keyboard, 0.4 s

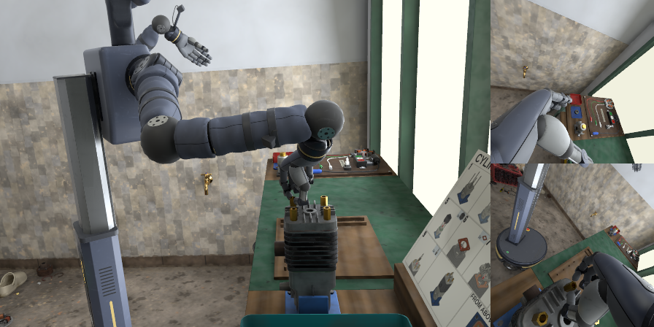R 85 332 884, 0 100 0, -34 -1 94, 10, tips 17 29 106, 18 65 107, 6 44 74, -10 41 66, -21 39 60. L -159 21 1868, 82 54 -17, 1 -32 -95, 96, tips 15 12 123, 21 -106 124, 4 -106 125, -13 -107 122, -28 -104 102. Base. Camera 576, -2 26 97, 100 7 0

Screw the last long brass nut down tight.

R> x9 thumb 1 5 0 index 1 -8 0
